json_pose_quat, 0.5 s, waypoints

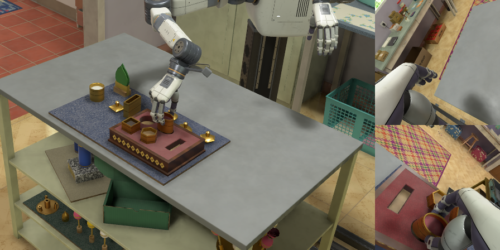R 590 -557 104, 0 1 -100, 63 -78 0, 33, tips 15 20 124, 24 68 126, 6 69 125, -10 42 56, -22 42 51. L 450 -30 290, 0 0 -100, -100 0 0, 96, tips 15 12 123, 21 -106 124, 4 -106 125, -13 -107 122, -28 -104 102. Base. Camera 2106 -820 1087, -82 18 -55, 17 98 7
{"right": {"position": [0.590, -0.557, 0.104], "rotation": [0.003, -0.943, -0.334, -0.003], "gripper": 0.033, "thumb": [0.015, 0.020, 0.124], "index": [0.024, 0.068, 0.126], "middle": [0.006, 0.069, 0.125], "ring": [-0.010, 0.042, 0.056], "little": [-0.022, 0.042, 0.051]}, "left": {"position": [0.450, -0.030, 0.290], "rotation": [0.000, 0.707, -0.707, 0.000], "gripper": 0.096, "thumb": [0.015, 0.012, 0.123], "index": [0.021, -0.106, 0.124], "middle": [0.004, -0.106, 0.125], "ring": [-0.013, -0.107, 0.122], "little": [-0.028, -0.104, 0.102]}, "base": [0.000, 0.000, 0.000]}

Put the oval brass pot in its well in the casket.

{"right": {"position": [0.590, -0.556, 0.080], "gripper": 0.019, "thumb": [0.016, 0.039, 0.120], "index": [0.023, 0.059, 0.124], "middle": [0.006, 0.060, 0.122], "ring": [-0.011, 0.042, 0.056]}, "left": {"position": [0.450, -0.029, 0.290]}}
